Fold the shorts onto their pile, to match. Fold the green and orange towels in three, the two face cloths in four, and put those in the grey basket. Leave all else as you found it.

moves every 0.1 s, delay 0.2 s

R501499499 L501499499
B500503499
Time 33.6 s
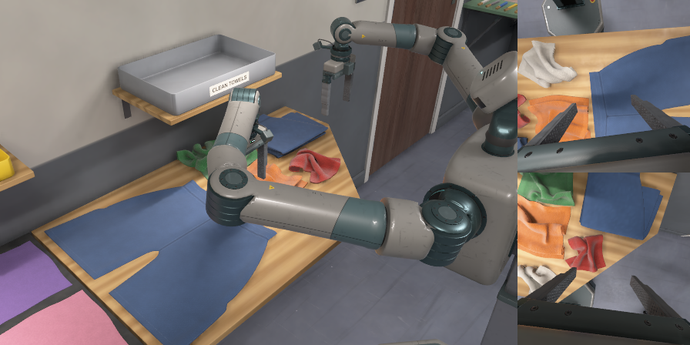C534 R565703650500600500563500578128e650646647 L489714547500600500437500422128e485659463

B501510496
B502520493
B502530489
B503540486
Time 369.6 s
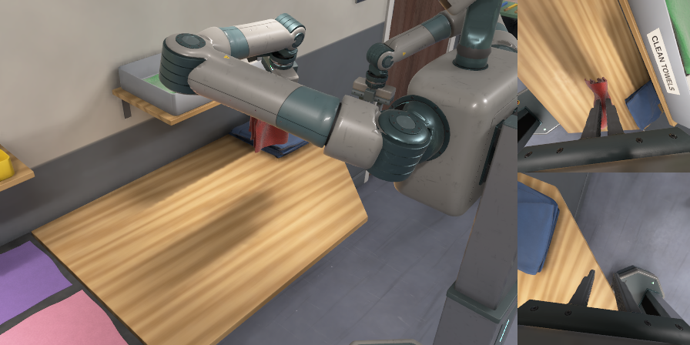C534 R589716632494600504586507449042e670620648 L506667577486595529460468586011e464597490

L480447498504488502500
L479448498504488503500
L477448500504488503500
L475450503504488504500
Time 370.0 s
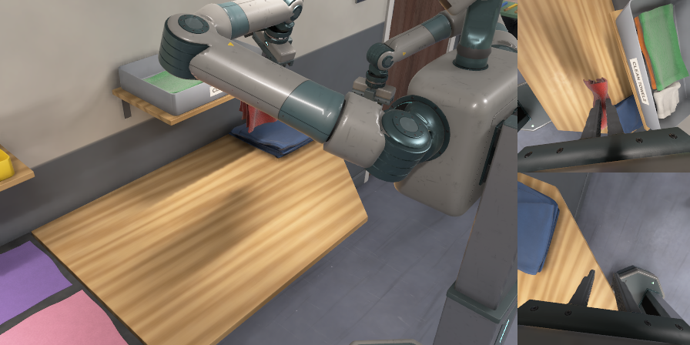C534 R589716632494600504585507449042e670620648 L500649576480593531449464578011e466586485

L471453507504489504500
L468457510505491505500
L464461515505493505500e507487501
L461465518505494505500e506490504
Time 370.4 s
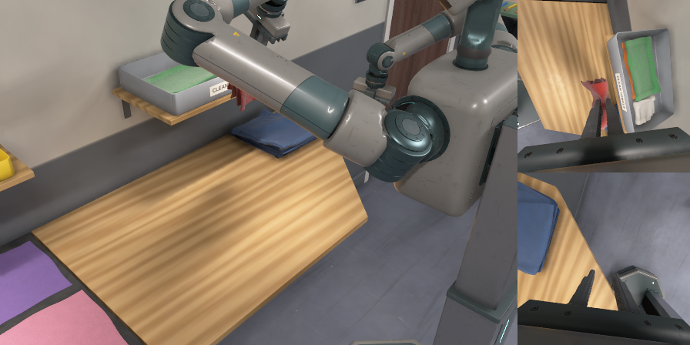C534 R589716632494600504586507449042e670620648 L491632578472591531440458569011e469579483

L458472522505495506500e506493508
L457479525506495506500
L456488528506497507500
L456494531507498507500
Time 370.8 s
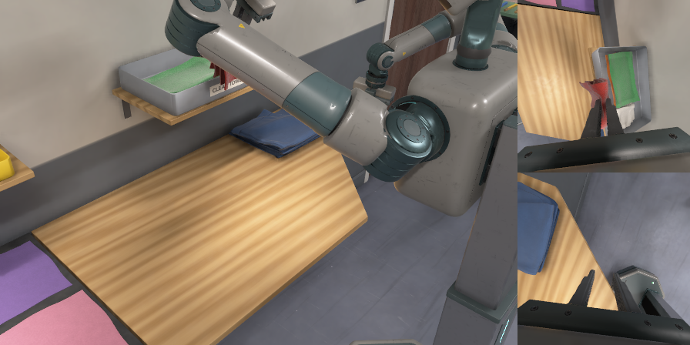C534 R589716632494600504585507449042e670620648 L479620585465588534438452562011e471575483

L456498533507499508500
L457500534507499508500e499513517
L458501535507500508500e500513519
L458501535507500508500e501513521
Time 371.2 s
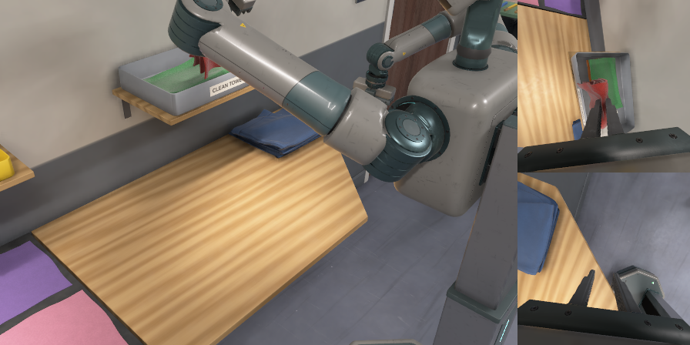C534 R589716632494600504586507449042e670620648 L464617596458582539440443556011e471577488

L458503535506500507500e501517523
L458506534506500507500e502517526
L458510534505500506500
L461514533505500505500
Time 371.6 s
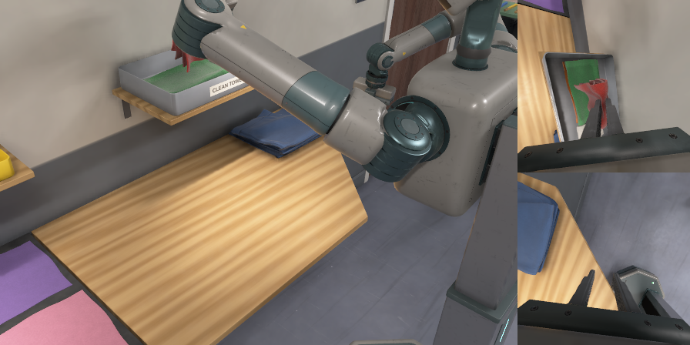C534 R589716632494600504586507449042e671620648 L450618609452576544444435552011e472581495

L467514528504500504500
L474513522504500504500
L482510515
L488507509503500503500
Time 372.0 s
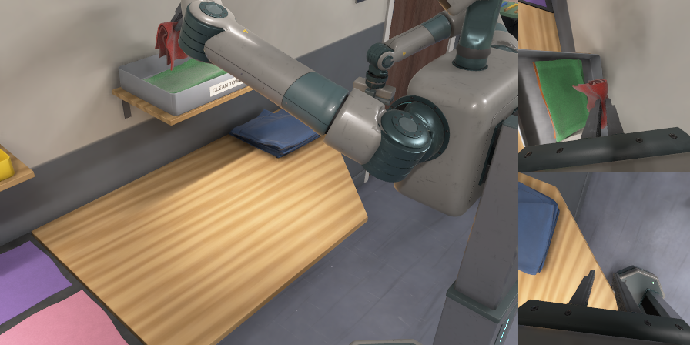C534 R589716632494600504586507449042e671620648 L437622621448571547447430548011e473587504

L493504504
hold
hold
hold
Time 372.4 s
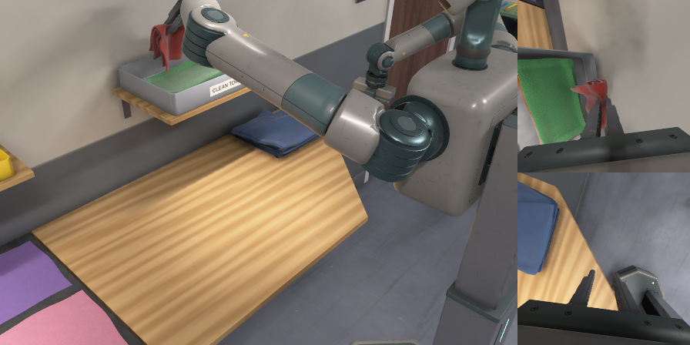C534 R589716632494600504586507449042e671620648 L432625626446568549450427546011e474591507

hold
hold
hold
L501498498
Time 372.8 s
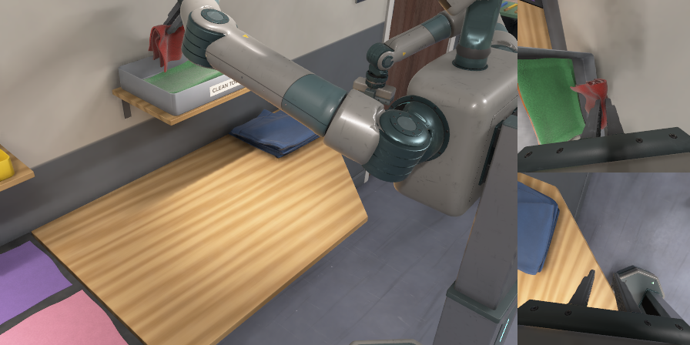C534 R589716632494600504585507449042e671620648 L431625626446568550450427546011e474591508

hold
hold
L501498498
hold
